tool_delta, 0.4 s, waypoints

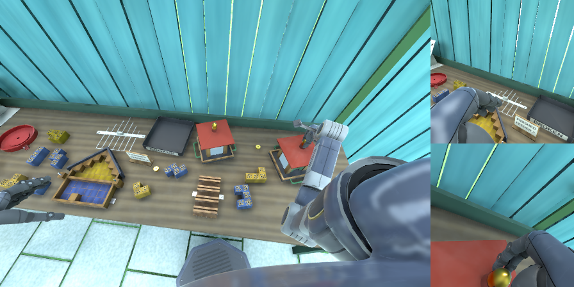R 412 632 455, -1 100 0, 47 0 88, 16, tips 14 31 124, 24 62 126, 6 61 125, -10 41 57, -22 41 52. L -428 445 143, 45 73 51, 63 14 -76, 96, tips 15 12 123, 21 -106 124, 4 -106 125, -13 -107 122, -28 -104 102. Base. Head -18 54. Camera 1652, 0 81 58, 100 0 0

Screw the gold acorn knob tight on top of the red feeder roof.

R501501499500499596485t503514496i498493497m500494498r499502499l500501499 L500500500500500500500 B500500500 E501500
